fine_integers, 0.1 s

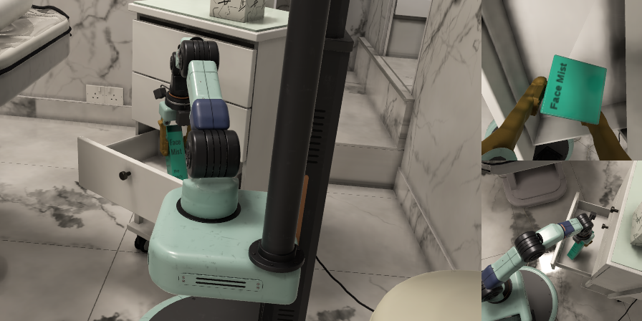R 174 -393 469, 6 -12 -99, -88 -47 0, 39. Camera 15 904 1026, -1 -91 -41, -100 -3 9
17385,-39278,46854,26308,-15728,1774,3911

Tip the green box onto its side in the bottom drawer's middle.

18898,-42069,44491,25836,-15454,2928,3613
